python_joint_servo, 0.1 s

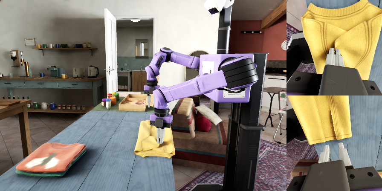R joints 110 24 67 105 -52 -84 14, 457 -22 922, 0 -1 -100, 100 -8 0, 24. L joints 103 68 57 121 -76 -82 147, 431 288 831, 3 0 -100, 94 -35 3, 3. Torso joints 733. Base. Camera 512 1115 1197, 0 -98 -19, -100 0 0
right.servo_j([1.911, 0.416, 1.169, 1.829, -0.906, -1.470, 0.249])
right.gripper.move(0.024)
left.servo_j([1.796, 1.186, 1.001, 2.117, -1.323, -1.432, 2.571])
left.gripper.move(0.003)
torso.move(0.733)
base.move(0.000, 0.000, 0.000)

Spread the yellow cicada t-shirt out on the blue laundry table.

left.servo_j([1.794, 1.296, 0.984, 2.232, -1.497, -1.377, 2.604])
left.gripper.move(0.004)
